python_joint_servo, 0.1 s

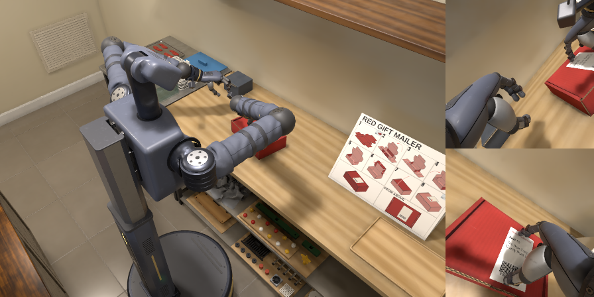R joints 92 5 -112 89 53 -75 107, 561 45 883, 2 -1 -100, 98 -18 2, 89, tips 15 0 126, 24 100 126, 6 108 124, -10 40 65, -22 39 59. L joints 125 71 -148 115 19 -9 75, 551 283 967, 36 -20 -91, -80 44 -41, 34, tips 15 -22 124, 24 -71 125, 7 -71 125, -10 -40 66, -22 -39 60. Torso joints 687. Base. Camera -295 -849 1975, 42 58 -70, 78 -62 -5
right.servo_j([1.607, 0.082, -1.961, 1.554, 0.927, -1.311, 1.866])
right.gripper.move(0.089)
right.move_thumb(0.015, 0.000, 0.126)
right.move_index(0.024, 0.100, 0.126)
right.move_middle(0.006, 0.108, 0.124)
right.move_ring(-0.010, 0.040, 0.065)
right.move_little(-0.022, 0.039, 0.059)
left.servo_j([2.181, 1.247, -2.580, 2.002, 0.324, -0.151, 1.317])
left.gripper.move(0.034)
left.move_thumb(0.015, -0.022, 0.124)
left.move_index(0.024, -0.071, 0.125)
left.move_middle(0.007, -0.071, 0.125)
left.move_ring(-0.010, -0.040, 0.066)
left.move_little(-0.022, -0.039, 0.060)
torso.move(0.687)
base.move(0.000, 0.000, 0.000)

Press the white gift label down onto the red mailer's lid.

right.servo_j([1.600, 0.084, -1.961, 1.549, 0.939, -1.303, 1.856])
right.gripper.move(0.049)
right.move_thumb(0.016, 0.025, 0.126)
right.move_index(0.023, 0.086, 0.128)
right.move_middle(0.006, 0.087, 0.126)
right.move_ring(-0.010, 0.040, 0.062)
right.move_little(-0.021, 0.039, 0.057)
left.servo_j([2.180, 1.246, -2.580, 2.000, 0.324, -0.150, 1.318])
left.gripper.move(0.035)
left.move_middle(0.006, -0.071, 0.125)
